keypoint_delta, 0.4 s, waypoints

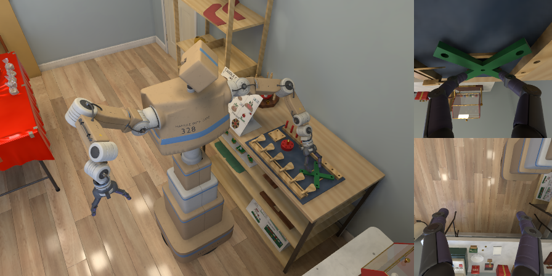R -371 1070 648, 0 100 0, 86 0 51, 126, tips 0 -74 146, 0 74 147. L 656 1362 1085, 33 77 -55, 86 0 52, 59, tips 0 38 146, 0 -38 146. Base. Camera 1417, 1 72 70, 100 -2 0

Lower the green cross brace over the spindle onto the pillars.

R500500500i500500500 L511526482504500502497500497t500501500i500500500 B500500500
